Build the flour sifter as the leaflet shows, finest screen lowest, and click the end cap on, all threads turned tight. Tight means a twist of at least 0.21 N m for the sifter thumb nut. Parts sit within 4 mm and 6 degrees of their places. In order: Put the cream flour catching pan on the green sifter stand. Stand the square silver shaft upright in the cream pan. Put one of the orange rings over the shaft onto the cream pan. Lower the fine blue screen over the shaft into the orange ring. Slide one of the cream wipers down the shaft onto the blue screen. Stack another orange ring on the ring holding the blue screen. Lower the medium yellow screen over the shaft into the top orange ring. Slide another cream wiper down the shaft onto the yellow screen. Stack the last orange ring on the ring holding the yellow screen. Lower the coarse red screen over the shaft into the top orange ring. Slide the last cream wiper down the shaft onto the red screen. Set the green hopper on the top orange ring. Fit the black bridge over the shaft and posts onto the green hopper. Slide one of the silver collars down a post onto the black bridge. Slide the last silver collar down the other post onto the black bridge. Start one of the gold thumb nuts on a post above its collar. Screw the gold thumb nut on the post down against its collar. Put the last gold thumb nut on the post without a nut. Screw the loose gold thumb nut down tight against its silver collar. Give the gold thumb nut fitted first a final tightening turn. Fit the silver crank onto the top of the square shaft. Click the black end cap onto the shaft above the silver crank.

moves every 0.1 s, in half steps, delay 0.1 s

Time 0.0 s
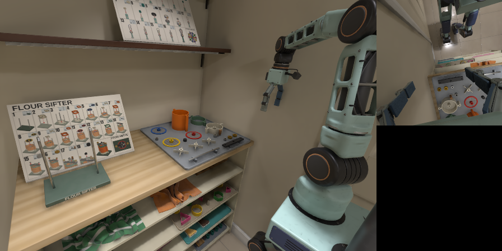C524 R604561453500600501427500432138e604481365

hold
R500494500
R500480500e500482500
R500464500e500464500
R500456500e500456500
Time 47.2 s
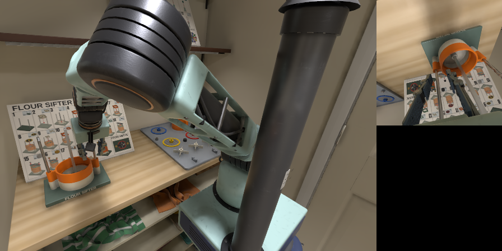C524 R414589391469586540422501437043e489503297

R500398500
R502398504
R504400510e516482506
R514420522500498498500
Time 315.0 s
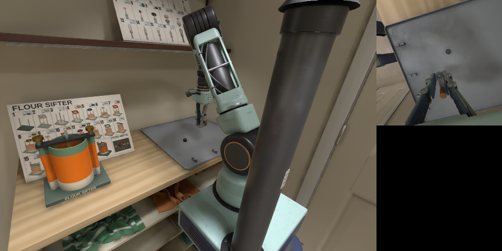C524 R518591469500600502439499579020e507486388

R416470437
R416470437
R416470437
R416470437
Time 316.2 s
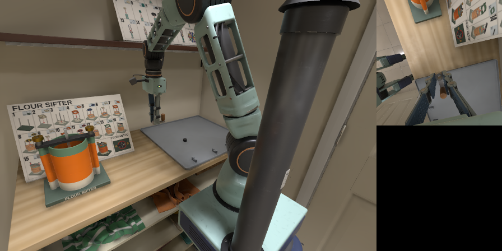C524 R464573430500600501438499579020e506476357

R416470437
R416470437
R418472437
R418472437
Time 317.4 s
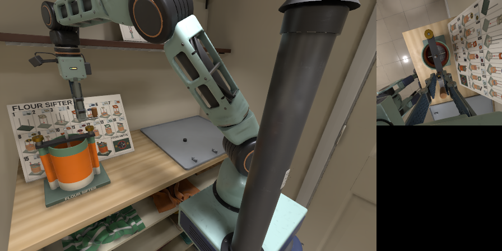C524 R407556387500600501438499578020e484488344

R454510466
R476508484
hold
hold
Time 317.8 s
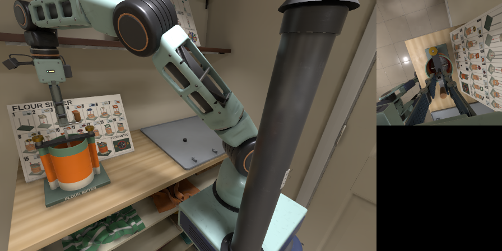C524 R401558382500600500438499578020e480492343

hold
hold
R500504500
R500508500
R500510500
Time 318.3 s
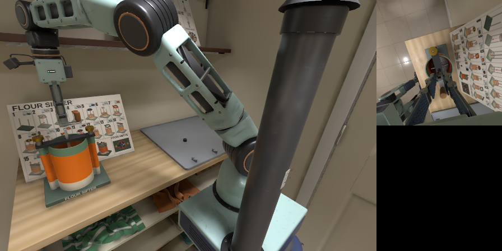C524 R401558382499600500438499578020e480492343

R500510500
R500512500
R500512500
R500510500
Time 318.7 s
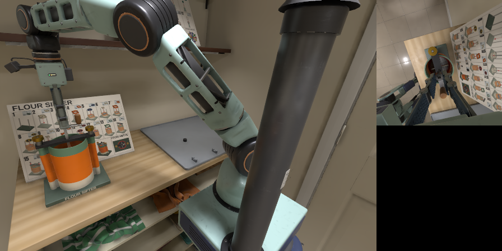C524 R401560382499600500438499578020e480492343

R500510500
R500510500
R500510500
R500510498500498500500
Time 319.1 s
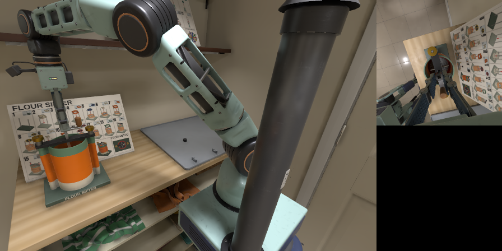C524 R401563382499600500438499578020e480492343

R500510498
R500510500
R500510500
R500510500
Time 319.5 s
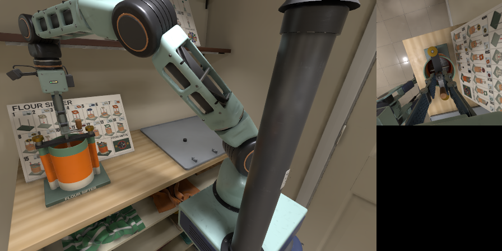C524 R401565382499600500437499578020e480492342

R500510500
R500510500
R500510500
R500510500
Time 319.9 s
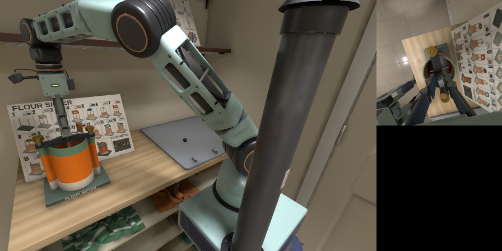C524 R401567382499600500437499578020e479492342

R500510498
hold
hold
hold
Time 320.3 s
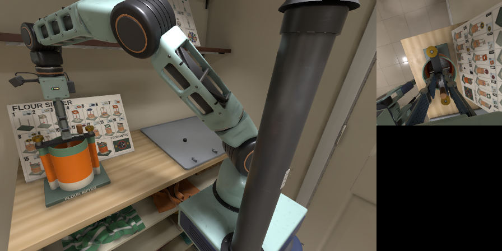C524 R401569382499600500437499578020e479493342

R500500502500500500513
hold
R500500500
hold
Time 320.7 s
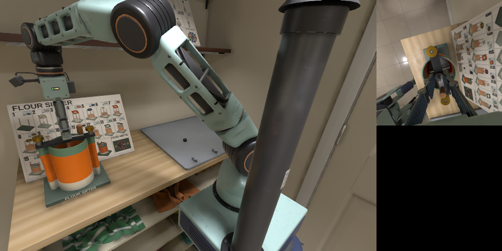C524 R401569382499600500437499578032e479493342

hold
hold
R500472500
R504446502500498500500
